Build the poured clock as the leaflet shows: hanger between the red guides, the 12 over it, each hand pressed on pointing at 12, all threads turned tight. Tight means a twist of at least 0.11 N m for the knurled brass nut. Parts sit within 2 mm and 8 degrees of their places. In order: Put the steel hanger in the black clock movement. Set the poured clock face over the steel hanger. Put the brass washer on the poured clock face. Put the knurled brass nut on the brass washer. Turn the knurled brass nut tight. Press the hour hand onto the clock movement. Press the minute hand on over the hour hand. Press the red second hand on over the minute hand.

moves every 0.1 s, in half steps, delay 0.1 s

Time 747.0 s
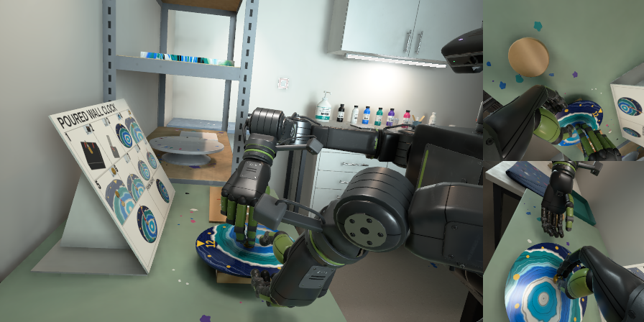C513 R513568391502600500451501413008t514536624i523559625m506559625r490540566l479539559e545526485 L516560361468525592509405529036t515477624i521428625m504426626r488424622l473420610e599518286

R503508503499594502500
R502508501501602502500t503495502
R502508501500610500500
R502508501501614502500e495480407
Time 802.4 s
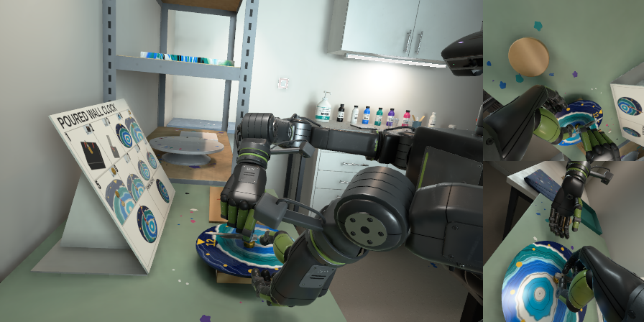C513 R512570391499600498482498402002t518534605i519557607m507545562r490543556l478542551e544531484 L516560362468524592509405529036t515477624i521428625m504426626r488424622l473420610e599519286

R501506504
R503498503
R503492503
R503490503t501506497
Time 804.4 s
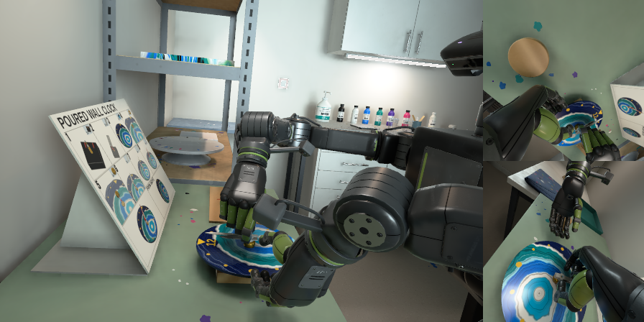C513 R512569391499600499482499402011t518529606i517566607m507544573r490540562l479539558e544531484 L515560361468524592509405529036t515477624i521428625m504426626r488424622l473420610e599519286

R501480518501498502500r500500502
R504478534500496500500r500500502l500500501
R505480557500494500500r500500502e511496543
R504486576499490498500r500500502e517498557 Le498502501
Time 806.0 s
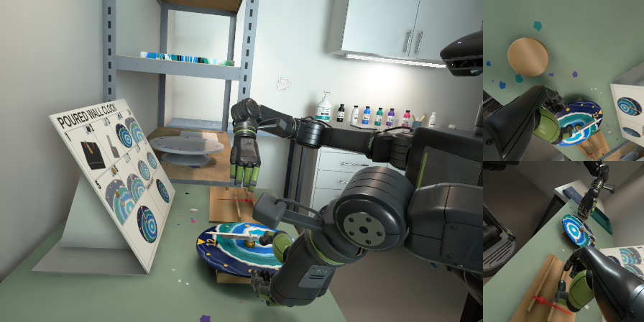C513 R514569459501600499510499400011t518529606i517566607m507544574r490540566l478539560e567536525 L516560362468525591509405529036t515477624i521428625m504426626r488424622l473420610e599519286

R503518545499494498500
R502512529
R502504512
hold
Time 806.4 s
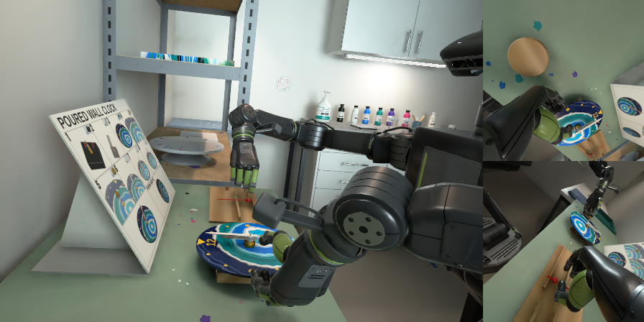C513 R514573466502600498512498401011t518529606i517566607m507544574r490540566l478539560e570538527 L515560362468525591509405529036t515477624i521428625m504426626r488424622l473420610e599519286

hold
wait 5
R501498498
hold
hold
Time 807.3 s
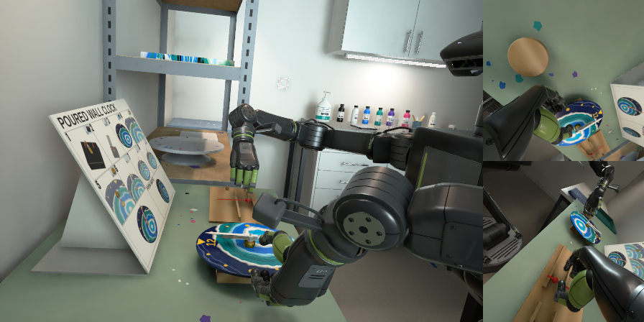C513 R514573466502600499512499401011t518529606i517566607m507544574r490540566l478539560e570538527 L515560362468525591509405529036t515477624i521428625m504426626r488424622l473420610e599519286

hold
R502504501
R501512502501498502500
R500518500
R500522500e500502500
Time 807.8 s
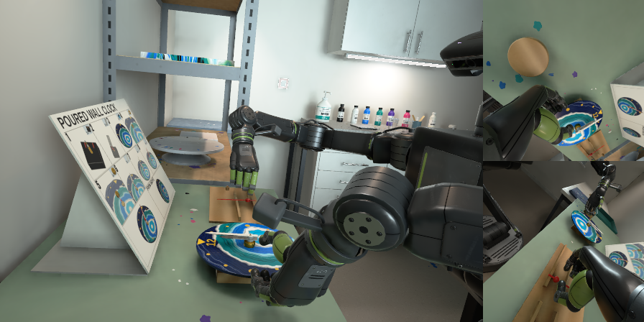C513 R514575466501600499513499401011t518529606i517566607m507544574r490540566l478539560e570539527 L515560362468525591509405529036t515477624i521428625m504426626r488424622l473420610e599519286

R502522499
R502518501
R502514501
R502506499
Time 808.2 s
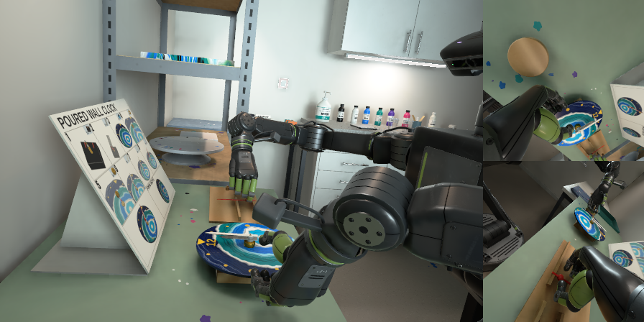C513 R514580466501600499513499401011t518529606i517566607m507544574r490540566l478539560e570540527 L515560362468525591509405529036t515477624i521428625m504426626r488424622l473420610e599519286

R502502499
hold
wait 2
Rt500505500i501496500
hold
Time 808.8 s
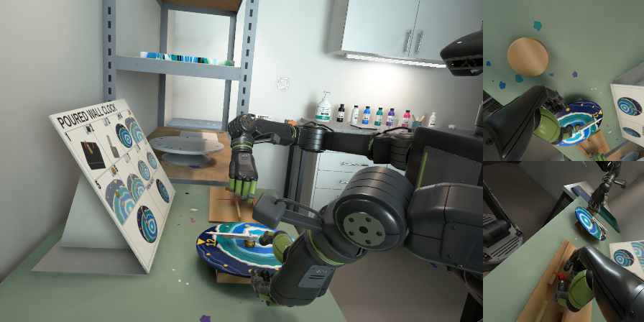C513 R514580466501600499513499401011t518529606i518565607m507544574r490540566l478539560e570540527 L515560362468525591509405529036t515477624i521428625m504426626r488424622l473420610e599519286

Ri500495500
Ri500496500
Rt500501500i500496500
Rt500501500i501495500
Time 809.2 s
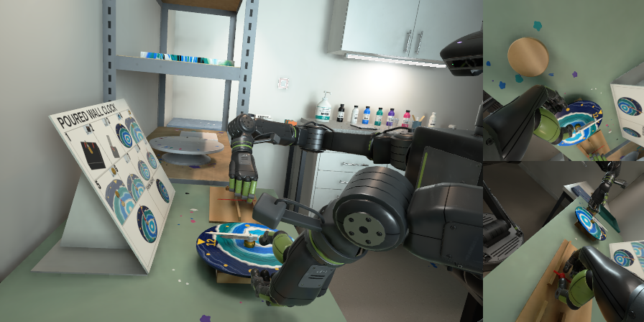C513 R514580466501600499513499401003t518534606i518560608m507544574r490540566l478539560e570540527 L515560362468525591509405529036t515477624i521428625m504426626r488424622l473420610e599519286

Rt500503500i501495500
Rt500500499i500499499
Rt500503498i500498498m500500498r500500498l501500499
Rm500500497r500500497l501500497
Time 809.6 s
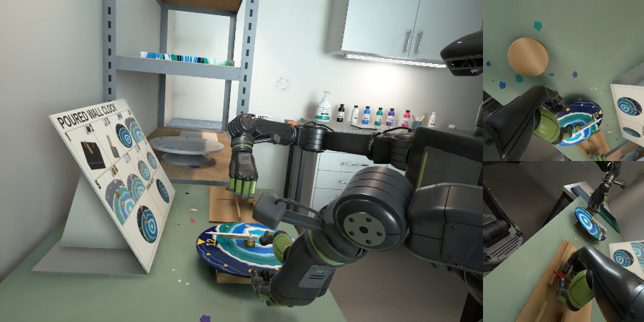C513 R514580466501600499513499401002t518534606i519557608m507544574r490540566l478539560e570540527 L516560362468525591509405529036t515477624i521428625m504426626r488424622l473420610e599519286

Rt501504499i501497499m500500497r500500497
Ri501496499m500500497r500500497l500500497
Rt501504498m500500497r500500497
Ri500495498m500500497l500501498
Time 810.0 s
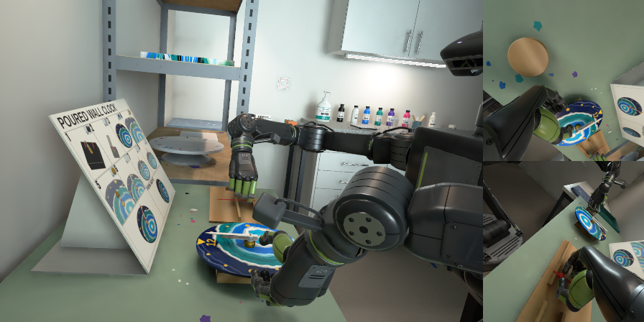C513 R514580466501600499513499401001t518535606i519557608m507544570r490540562l479539556e570540527 L515560362468525591509405529036t515477624i521428625m504426626r488424622l473420610e599519286

hold
R502498499t500505498m500500498r500501499l500501498
R502494499
R501482502
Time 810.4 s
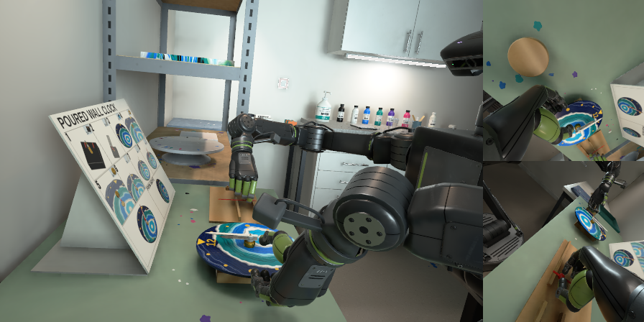C513 R514580466501600499513499401002t518534606i518557608m507544567r490540560l479541554e570540527 L515560362468525591509405529036t515477624i521428625m504426626r488424622l473420610e599519286

R502466501t501506497i501495497m500500499r499501498
R502460499
R502464499t501507497i501493497m500501498l500501499
R502474499t501508496i501493496m500501498r500501498l500501498
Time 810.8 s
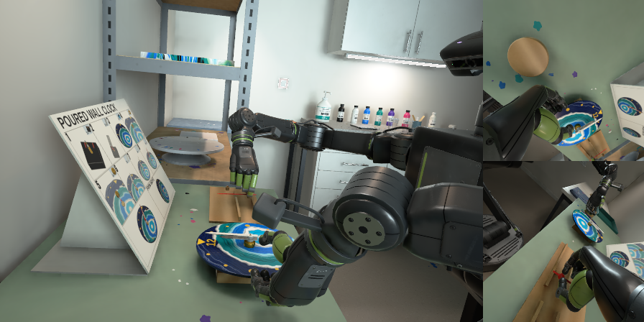C513 R514574466501600499513499401001t518534606i518557608m507544566r490541558l478541553e570538527 L516560362468525591509405529036t515477624i521428625m504426626r488424622l473420610e599519286

hold
hold
hold
hold
Rm500500499r500501499
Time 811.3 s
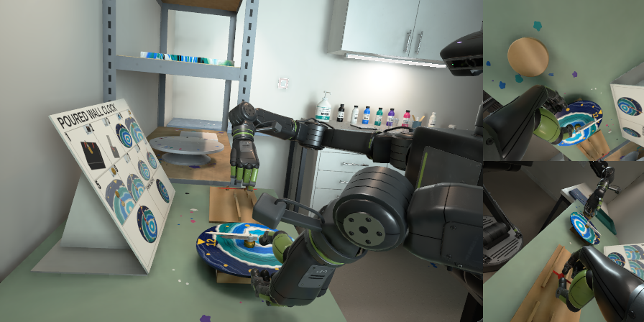C513 R514571466501600499513499401002t518534606i518557608m507545563r490543556l478542551e570537526 L515560362468525591509405529036t515477624i521428625m504426626r488424622l473420610e599519286

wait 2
R501494491
R502488479
R500480460
R499474442502502499500e473488475
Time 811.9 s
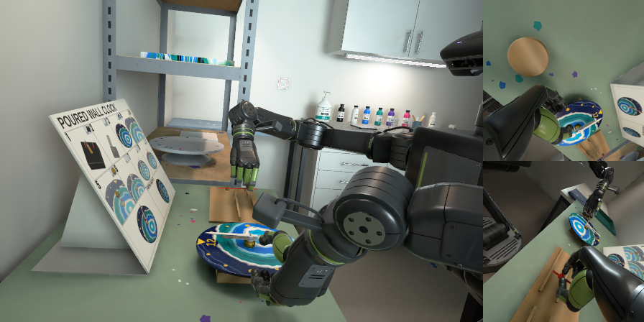C513 R514569461501600499513499401002t518534606i518557608m507545563r490543556l478542551e567537525 L515560362468525591509405529036t515477624i521428625m504426626r488424622l473420610e599519286

R500470425e464482465
R501468414500504500500e462484459
R501474408e461486455
R498478404
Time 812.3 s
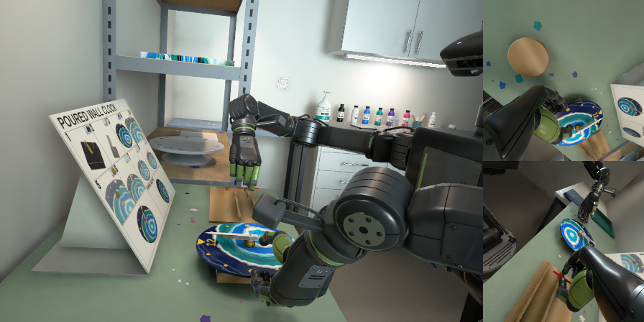C513 R513564443502600500511499401002t518534606i518557608m507545563r490543556l478542551e560533516 L515560362468525591509405529036t515477624i521428625m504426626r488424622l473420610e599519286

R498488404501504502500
R499492402
R501498401498504501500
R499498402e467488433
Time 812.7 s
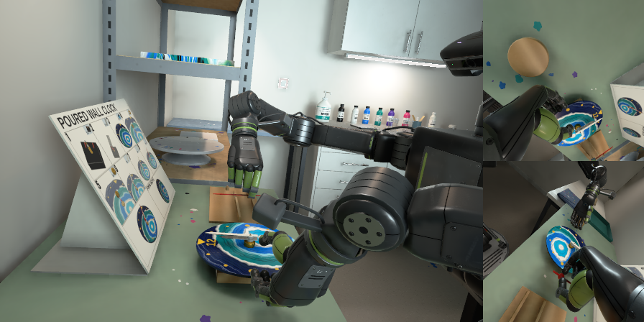C513 R513562422502600500509500400002t518534606i518557608m507545563r490543556l478542551e551532503 L515560361468525591509405529036t515477624i521428625m504426626r488424622l473420610e599519286

R497498403500504500500
R500498404
R501504414
R500504425499502502500
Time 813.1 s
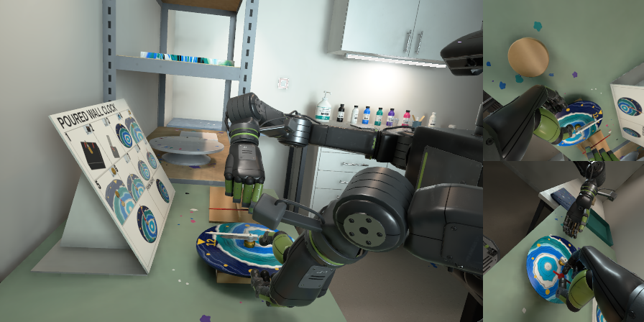C513 R512563401502600500507500400002t518534606i518557608m507545563r490543556l478542551e545530487 L515560361468525592509405529036t515477624i521428625m504426626r488424622l473420610e599519286

R500508444
R501508462498502501500
R501508477
R502504487
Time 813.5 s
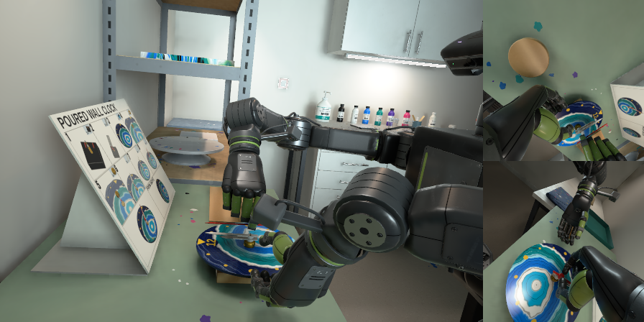C513 R512565391502600500506500400002t518534606i518557608m507545563r490543556l478542551e544530479 L515560361468525592509405529036t515477624i521428625m504426626r488424622l473420610e599519286

hold
hold
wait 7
R501498504
hold
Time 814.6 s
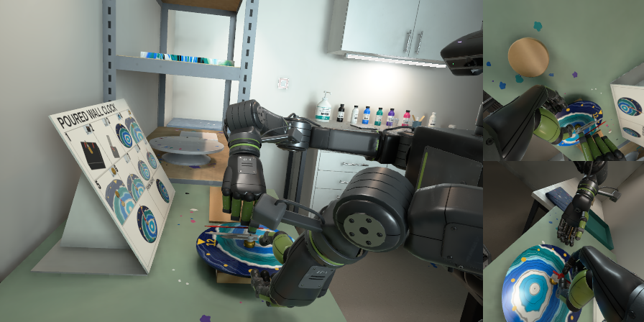C513 R512565391502600500506499400002t518534606i518557608m507545563r490543556l478542551e544531479 L515560361468524592509405529036t515477624i521428625m504426626r488424622l473420610e599519286

hold
hold
R502502501501502502500e501494502
R502504501499504504500
R501506502
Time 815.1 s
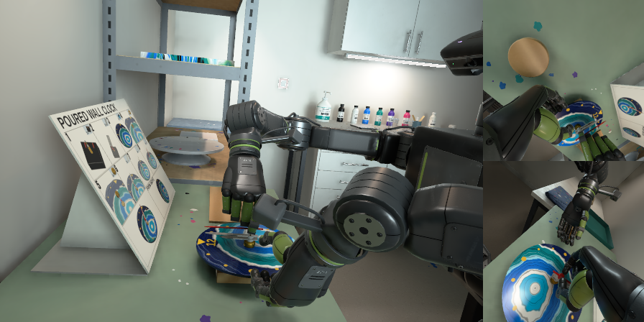C513 R512566391501600500504500400002t518534606i518557608m507545563r490543556l478542551e544530479 L515560361468524592509405529036t515477624i521428625m504426626r488424622l473420610e599519286

R501508502499502504500
R501508502
R503504503
R503502503
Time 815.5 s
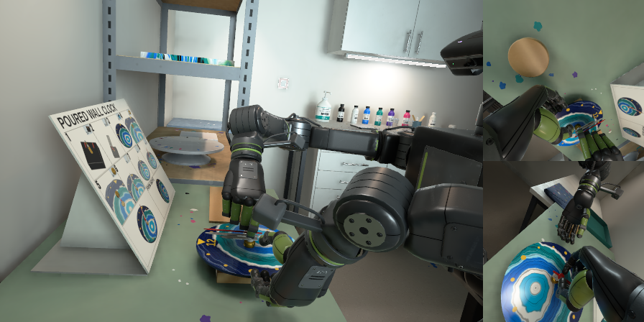C513 R512567391499600499503499400002t518534606i518557608m507545563r490543556l478542551e544531480 L515560361468524592509405529036t515477624i521428625m504426626r488424622l473420610e599519286

hold
Rt501507497
hold
Rt501506498i501494497
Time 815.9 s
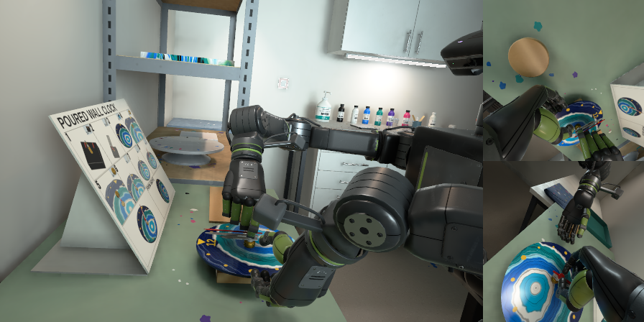C513 R512567391499600499503499400002t518534606i518557608m507545563r490543556l478542551e544531480 L516560361468524592509405529036t515477624i521428625m504426626r488424622l473420610e599519286

Rt500502499i500498499
R501500502t500499500i500501500
Rt500496501i500503500
Rt500494501i499506500
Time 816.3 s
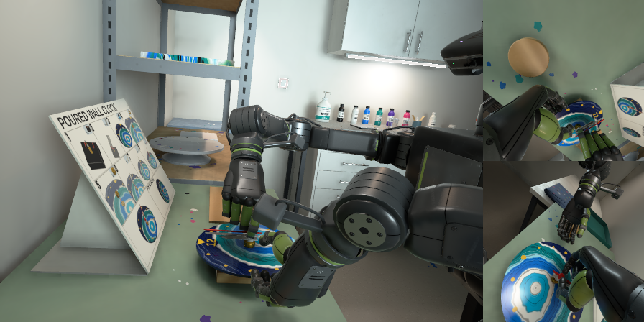C513 R512568391499600499503499400004t518533607i518558608m507545563r490543556l478542551e544531480 L515560361468525592509405529036t515477624i521428625m504426626r488424622l473420610e599519286

Ri499508500m500499505r500498503l501498502
Rt500498499i499505500m500498507r500498506l501497503
Rm500499507r500498506l500499504
R503496503m499500506r500500502l500499503
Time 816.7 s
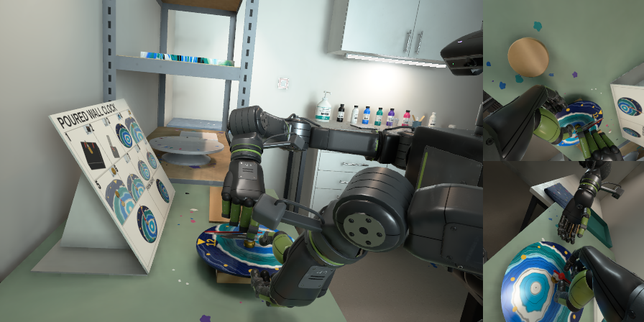C513 R512568391499600499504499400011t518529606i517565608m507543570r490541561l479539554e544531480 L515560361468525592509405529036t515477624i521428625m504426626r488424622l473420610e599519286

Rr500500502
Rr500500502l500500502
Rm500500501
Rr500500502l501500502
Rr500500502l501500502
hold
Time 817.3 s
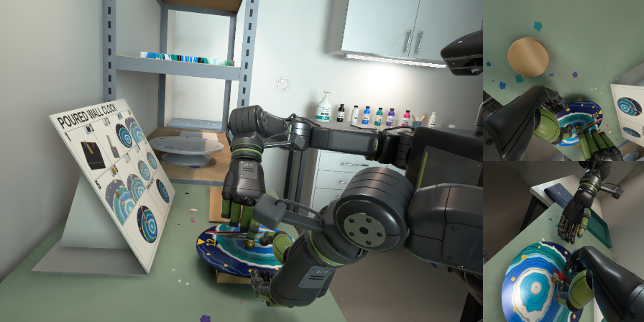C513 R512568391499600499504499400011t518529606i517565608m506543574r490541566l479539559e544531480 L515560361468524592509405529036t515477624i521428625m504426626r488424622l473420610e599519286

Rl500500501
Rl500500501
R502496501
R502492501
R502486499
R502486493
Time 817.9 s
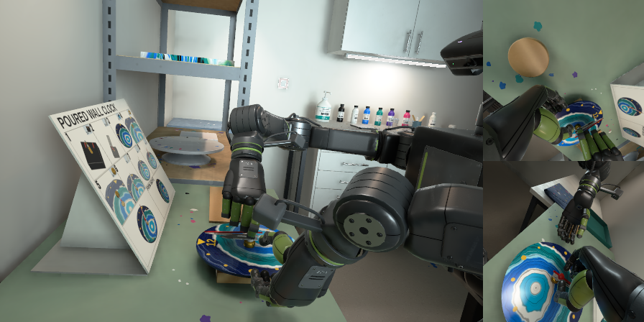C513 R512566391499600499504499400011t518529606i517565608m506543574r490541566l479539560e544530480 L515560361468525592509405529036t515477624i521428625m504426626r488424622l473420610e599519286

R504490486
R505498484
R504502484
R503508491
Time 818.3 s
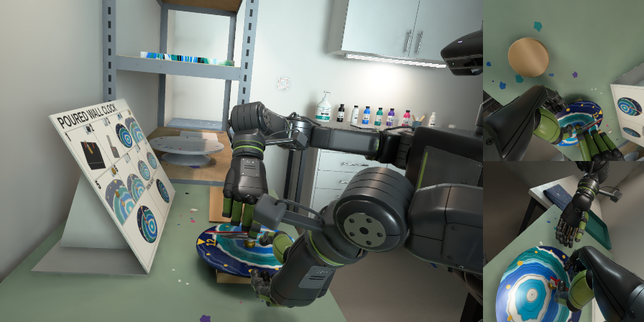C513 R512566387499600499504499400011t518529606i517565608m506543574r490541566l479539560e543530477 L515560361468524592509405529036t515477624i521428625m504426626r488424622l473420610e599519286

R502512499
R502514501
R501516502
R501520502t500499502
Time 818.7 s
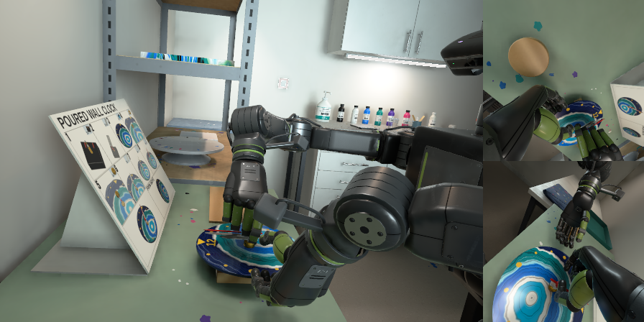C513 R512567387498600499503499400010t517530604i517565608m506543574r490541566l479539560e543531477 L516560362468525592509405529036t515477624i521428625m504426626r488424622l473420610e599519286

R501520502
R502516501
R502510501t500498504
R501498502t500497504
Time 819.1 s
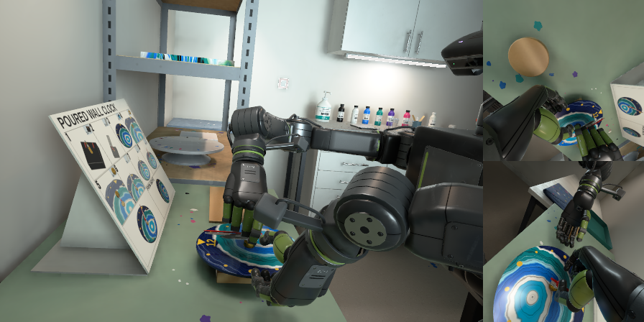C513 R512568387498600499503499400009t517530604i517565608m506543574r490541566l479539560e543531477 L516560362468525592509405529036t515477624i521428625m504426626r488424622l473420610e599519286

R501490504t500497505
R502488514t500497504
R501490525e504492522
R501498523t500499500 Le502498499
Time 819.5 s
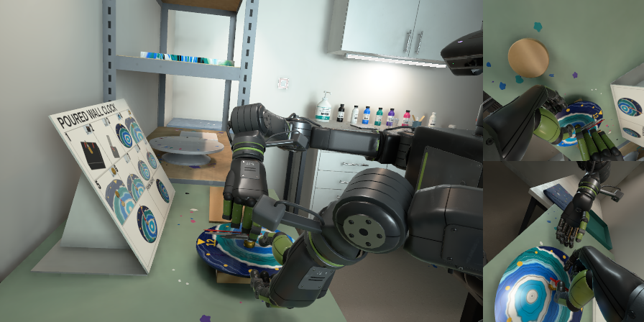C513 R512566389499600499504499400012t517527609i517565608m506543574r490541566l479539560e544530479 L515560361468524592509405529036t515477624i521428625m504426626r488424622l473420610e599519286

R502504514t500501498
R502506506
R501514504t500501498
Rt500501499
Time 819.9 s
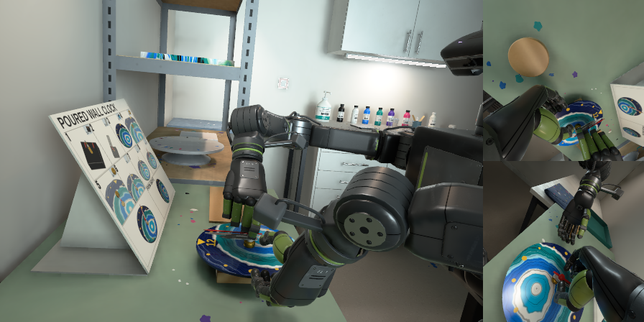C513 R512568390499600499504499400012t517528607i517565608m506543574r490541566l479539560e544530481 L515560361468524592509405529036t515477624i521428625m504426626r488424622l473420610e599518286

hold
hold
Rt500505500i501495500
hold
Ri500495500
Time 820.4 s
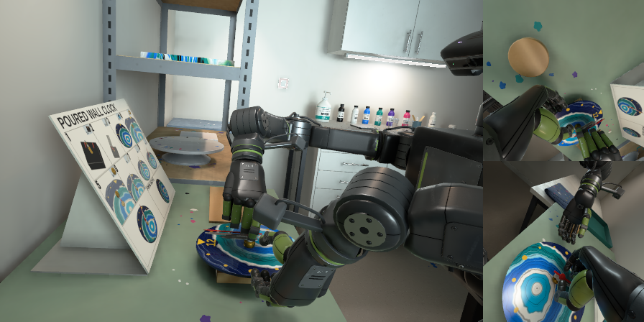C513 R512568391499600499504499400006t517532607i518562608m506543574r490541566l479539560e544530481 L515560361468524592509405529036t515477624i521428625m504426626r488424622l473420610e599518286

Ri500495500
Rt500501500i500495500
Rt500497500i501495500
Rt500499499i500499499
